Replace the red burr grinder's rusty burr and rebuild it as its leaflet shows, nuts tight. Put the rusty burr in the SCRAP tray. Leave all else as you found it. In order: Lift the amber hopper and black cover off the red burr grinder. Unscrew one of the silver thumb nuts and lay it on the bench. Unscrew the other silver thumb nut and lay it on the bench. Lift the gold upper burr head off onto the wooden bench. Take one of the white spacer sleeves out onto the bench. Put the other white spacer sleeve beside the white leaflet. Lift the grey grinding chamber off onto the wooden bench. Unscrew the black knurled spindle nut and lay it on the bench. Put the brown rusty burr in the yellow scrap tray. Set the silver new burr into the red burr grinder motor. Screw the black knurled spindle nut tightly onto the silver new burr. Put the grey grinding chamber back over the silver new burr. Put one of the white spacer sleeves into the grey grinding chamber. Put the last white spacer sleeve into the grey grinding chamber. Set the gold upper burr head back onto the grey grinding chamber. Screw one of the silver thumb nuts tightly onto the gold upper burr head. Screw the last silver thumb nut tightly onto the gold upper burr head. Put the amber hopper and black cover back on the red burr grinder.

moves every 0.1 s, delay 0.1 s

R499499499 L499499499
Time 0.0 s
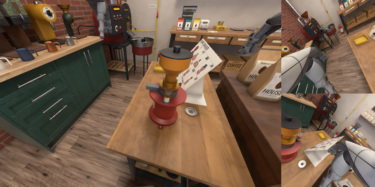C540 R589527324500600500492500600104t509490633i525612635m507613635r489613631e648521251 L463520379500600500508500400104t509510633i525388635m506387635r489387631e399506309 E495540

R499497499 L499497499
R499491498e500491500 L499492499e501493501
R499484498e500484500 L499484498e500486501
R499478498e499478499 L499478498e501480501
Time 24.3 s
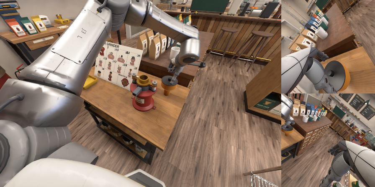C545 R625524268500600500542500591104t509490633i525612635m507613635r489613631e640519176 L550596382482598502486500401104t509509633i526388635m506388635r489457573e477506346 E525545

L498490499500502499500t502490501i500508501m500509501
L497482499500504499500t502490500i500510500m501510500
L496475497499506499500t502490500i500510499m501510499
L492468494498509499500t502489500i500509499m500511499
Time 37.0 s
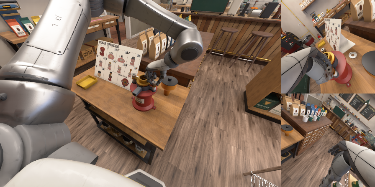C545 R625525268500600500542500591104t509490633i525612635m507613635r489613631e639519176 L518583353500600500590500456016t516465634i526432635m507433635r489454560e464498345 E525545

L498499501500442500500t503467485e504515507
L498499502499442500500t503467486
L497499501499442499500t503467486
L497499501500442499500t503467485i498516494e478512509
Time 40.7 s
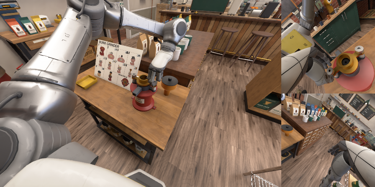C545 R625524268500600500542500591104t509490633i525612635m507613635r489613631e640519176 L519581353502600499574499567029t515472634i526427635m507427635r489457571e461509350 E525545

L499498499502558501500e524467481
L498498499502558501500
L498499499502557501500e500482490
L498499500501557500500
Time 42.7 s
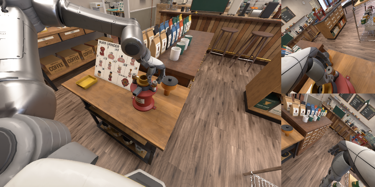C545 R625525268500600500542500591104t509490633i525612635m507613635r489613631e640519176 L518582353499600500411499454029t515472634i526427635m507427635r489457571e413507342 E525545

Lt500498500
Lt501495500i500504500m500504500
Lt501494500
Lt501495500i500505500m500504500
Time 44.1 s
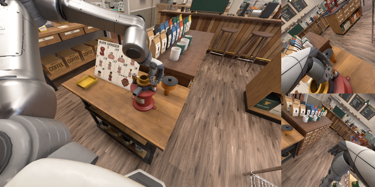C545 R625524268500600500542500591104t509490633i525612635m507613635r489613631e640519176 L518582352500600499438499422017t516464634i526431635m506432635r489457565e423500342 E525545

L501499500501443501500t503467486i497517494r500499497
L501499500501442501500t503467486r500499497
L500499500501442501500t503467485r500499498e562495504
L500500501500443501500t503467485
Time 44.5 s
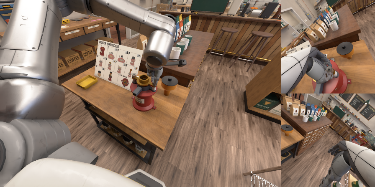C545 R625525268500600500542500591104t509490633i525612635m507613635r489613631e640519176 L518582352501600499519499402016t516465634i526432635m507433635r489455562e448496345 E525545

L500500501500443502500t503466485r500498499
L499499501500442502500t503467485e540508501
L499500501500442501500t503467485e534499495
L499500501500442500500t503467485e525501496
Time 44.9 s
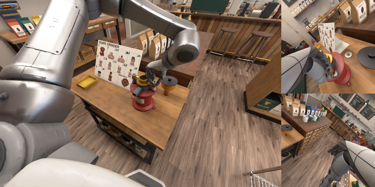C545 R625525268500600500542500591104t509490633i525612635m507613635r489613631e640519176 L518582352500600500581500441016t516465634i526432635m507433635r489453560e461499346 E525545

L498499501500442500500t503467485
L498499502500442500500t503467486
L497500501500443500500t503467486e494515509
L497499501500443499500t503467486
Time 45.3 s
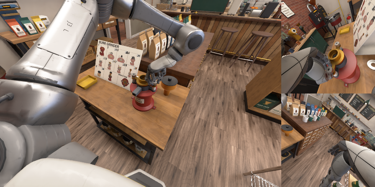C545 R625525268500600500542500591104t509490633i525612635m507613635r489613631e639519176 L519582353500600500597500525016t516465634i526432635m507432635r489453560e467502346 E525545

L497499501499442499500t503467485
L496499501499443499500t503467486
L496499500499443499500t503467486
L497499500499442499500t503467486
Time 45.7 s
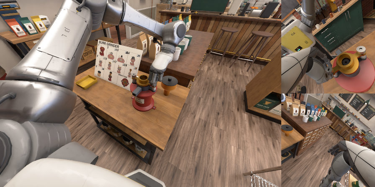C545 R625525268500600500542500591104t509490633i525612635m507613635r489613631e640519176 L518582353500600501535499594016t516465634i526432635m507432635r489453560e452507350 E525545

L497499499499442499500t503467486
L496499499500442499500t503467486
L497499499500442499500t503467485e450490486
L497499499500442498500t503467485
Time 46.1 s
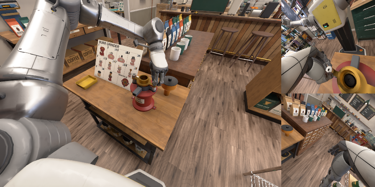C545 R625525268500600500542500591104t509490633i525612635m507613635r489613631e640519176 L518582353499600501461498592016t516465634i526432635m507432635r489453560e437506348 E525545

L497499498500442498500t503467486
L497499498500449498500t503467486e468489483
L498499498500459498500t503467486e479492487
L499499499499474498500t503467486
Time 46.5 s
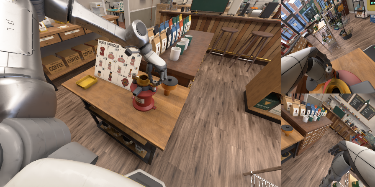C545 R625525268500600500542500591104t509490633i525612635m507613635r489613631e640519176 L518582353499600501405499533016t516465634i526432635m507432635r489453560e420499341 E525545

L499499499499489499500t502467486
L499499499500497500500t502467486e499501501
Lt502468486
Lt502467486
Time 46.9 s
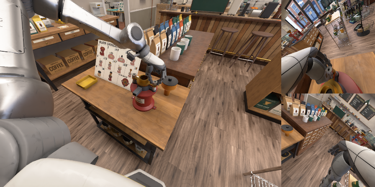C545 R625525268500600500542500591104t509490633i525612635m507613635r489613631e640519176 L518582353500600500400500509016t516465634i526432635m507433635r489453560e417497338 E525545

Lt502467486
Lt502467486
Lt502467486
L500499498t502468486
Lt502468486
Lt502467486
Lt502467486
Lt502467486
Lt501476491i498512496m499510496
Lt500493498i499503499m500503499
L500499498500501500500t500501500i500499500m501500500
Lm501499500
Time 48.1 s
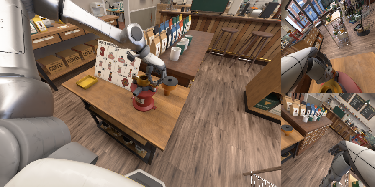C545 R625525268500600500542500591104t509490633i525612635m507613635r489613631e640519176 L518582353500600500400500509018t516466634i526431635m506432635r489453560e417498338 E525545

L499499499500504500500i500499500m500499500
L499497499500515500500t500499500i500499500m500499500
L499496499500528500500t500502500i500497500m500497500
L499496500500542500500t499505499i500496500m500495500r500502503
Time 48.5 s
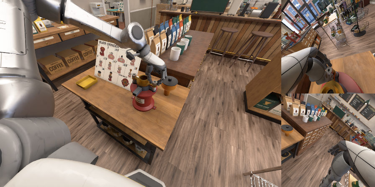C545 R625525268500600500542500591104t509490633i525612635m507613635r489613631e640519176 L518582353499600500402499520022t515468635i526430635m507430635r489453560e417500340 E525545

L499497501500552500500i500498500m500495500r500503507
L500498500499556500500t500502500m500498500r500503507e543518521
L501499499499557500500m500501500r500501506
L501499499500558501500r500500504
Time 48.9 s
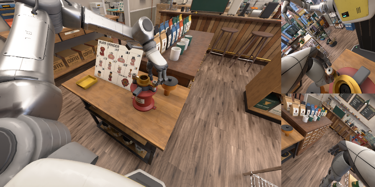C545 R625524268500600500542500591104t509490633i525612635m507613635r489613631e640519176 L518580353501600500449500586030t515473634i526427635m507425635r489457567e433510350 E525545

L500500499500558501500r500500503e556506510
L500499499500558501500
L500499499501557501500
L500500499502557501500e544496497
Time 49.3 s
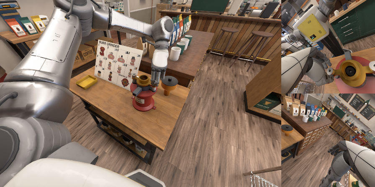C545 R625525268500600500542500591104t509490633i525612635m507613635r489613631e640519176 L518580353502600499523500597029t515472634i526427635m507427635r489457571e449512352 E525545

L500499499502558502500e540486491
L500499499501557502500e537469482
L499498499501557501500e527467481
L499498499501557501500
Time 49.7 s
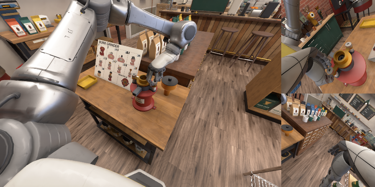C545 R625525268500600500542500591104t509490633i525612635m507613635r489613631e640519176 L519581352501600499589499546029t515472634i526427635m507427635r489457571e464505348 E525545

L498499499501558501500e503482490
L498499499501558500500
L498498499501557500500
L498498499501557500500e475486494
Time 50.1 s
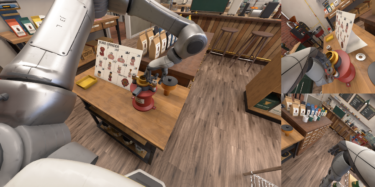C545 R625525268500600500542500591104t509490633i525612635m507613635r489613631e640519176 L519581352500600498592499461029t515472634i526427635m507427635r489457571e465497344 E525545

L498499499501558499500
L498499499501557499500
L498498499501558499500
L498499500500558499500
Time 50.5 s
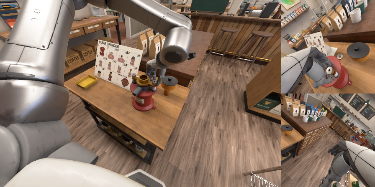C545 R625524268499600500542500591104t509490633i525612635m507613635r489613631e640519176 L519580352499600499531499405029t515472634i526427635m507427635r489457571e450492343 E525545

L498499500500557499500
L497499499500556499500
L497500499500554498500e446523495
L498502500500546497500
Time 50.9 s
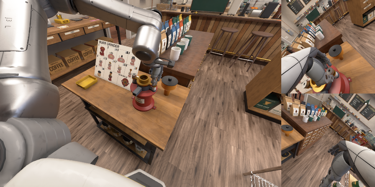C545 R625524268500600500542500591104t509490633i525612635m507613635r489613631e640519176 L519580352498600499447498415029t515472634i526427635m507427635r489457571e425499342 E525545

L498504501500535498500
L499503501500519498500
L500501500499506498500
L499500499499501499500
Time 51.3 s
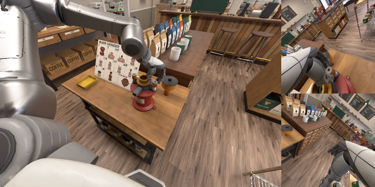C545 R625525268500600500542500591104t509490633i525612635m507613635r489613631e640519176 L519582352499600501412499453029t515472634i526427635m507427635r489457571e413507342 E525545

hold
hold
Lt500498500i500501500m500501500
Lt501495500i500505500m500505500
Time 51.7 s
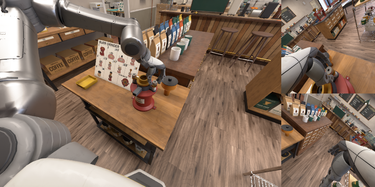C545 R625525268500600500542500591104t509490633i525612635m507613635r489613631e640519176 L518582352499600500411499453029t515472634i526427635m507427635r489457571e413507342 E525545

Lt501495500
Lt501495500i500505500m500505500
Lt500501500m499500500
Lt501488496i499506498m500506497r500500499
Lt503475491i498511496m499512495r500500497
Lt504466486i497516494m499516493
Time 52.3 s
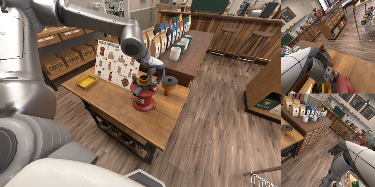C545 R625525268500600500542500591104t509490633i525612635m507613635r489613631e640519176 L518582352500600500412499453018t516467634i526433635m507432635r489457570e413508342 E525545

L499499499500498500500t503467486r500500497
L499499499500486500500t503467486i497517494m500515493r500500497
L499499499500473500500t503468486r500500497
L500499499500460500500t503468486r500500497
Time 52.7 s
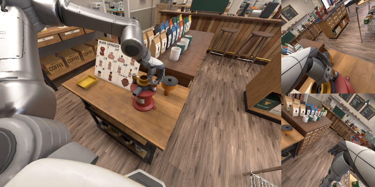C545 R625525268500600500542500591104t509490633i525612635m507613635r489613631e640519176 L518582352500600499416499446016t516465634i526433635m506433635r489457567e414506341 E525545

L500499499500450501500t503468486r500499497
L500499499501445501500t503468486r500499497
L500499499501442501500t503468486
L500499500501442501500t503468486r500499498e566490504
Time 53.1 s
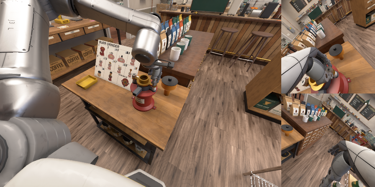C545 R625525268500600500542500591104t509490633i525612635m507613635r489613631e640519176 L519582352501600499471499404016t516465634i526433635m507432634r489456563e431499344 E525545

L500499500501442502500t503468486
L500499500500442502500t503468486r500499499
L499499500500443501500t503468486r500498499
L499499500500443501500t503468486e537506500
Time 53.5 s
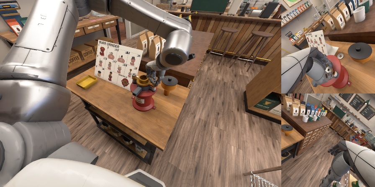C545 R625525268500600500542500591104t509490633i525612635m507613635r489613631e640519176 L519582353501600499555499416016t516465634i526433635m507433635r489455561e455497346 E525545

L499500500499442501500t503468486e533498494
L499499500500442500500t502468486
L499499500500443500500t502468486e510513505
L498499500499443500500t502468486
